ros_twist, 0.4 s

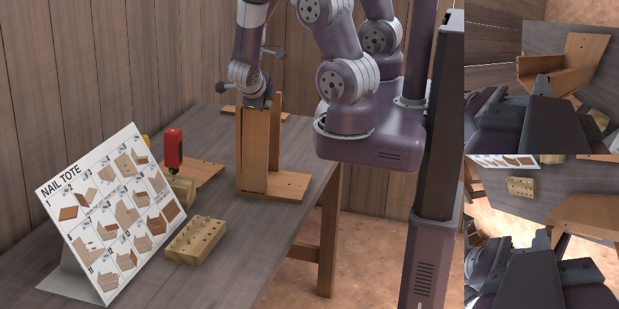R 379 -90 1056, -11 49 -86, 22 -83 -51, 0. L 331 -98 1055, 0 -78 -63, 1 63 -78, 0. Base. Camera -186 1461 1663, 33 -84 -42, -93 -37 0

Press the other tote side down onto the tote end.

right_twist: {linear: {x: 0.017, y: 0.000, z: 0.001}, angular: {x: 0.00, y: 0.00, z: 0.00}}
right_gripper: {position: 0.000}
left_twist: {linear: {x: 0.016, y: 0.003, z: 0.000}, angular: {x: 0.00, y: 0.00, z: 0.00}}
left_gripper: {position: 0.000}
cmd_vel: {linear: {x: 0.001, y: 0.000}, angular: {z: 0.001}}
